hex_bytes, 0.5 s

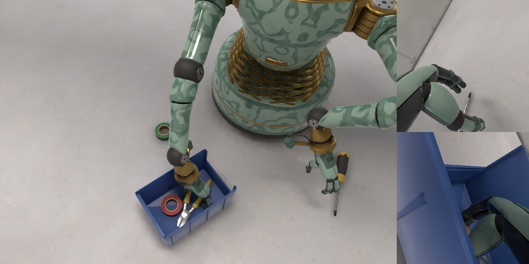R -3 920 322, -25 97 -2, 83 21 -51, 45, tips 13 10 105, 19 67 105, 4 68 105. L 336 824 336, -1 100 0, -52 0 86, 57, tips 13 -4 104, 18 -74 105, 3 -73 105. Camera 944, 1 86 51, 100 -1 0

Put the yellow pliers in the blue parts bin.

7D07C76D08008008005697E065E85680F92482F7FF8BD81E7FF8008008008008004D1800800800800800800800800800
